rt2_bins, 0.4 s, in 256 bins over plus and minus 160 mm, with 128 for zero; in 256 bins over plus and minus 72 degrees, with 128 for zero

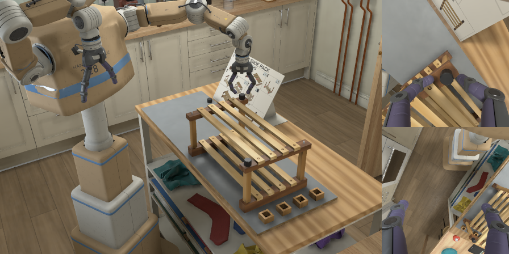R 284 -200 526, 0 0 -100, 0 100 0, 126, tips 0 -74 146, 0 74 147. L 475 462 257, 0 0 -100, 91 42 0, 41, tips 0 29 146, 0 -28 146. Base. Camera 1249 -1102 1161, -48 70 -53, 84 53 -5

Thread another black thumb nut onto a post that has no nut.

0 127 129 128 128 128 128 0 128 128 128 128 128 128 78 164 114 128 128 130 173 128 128 128 128 128 128 128 128 128
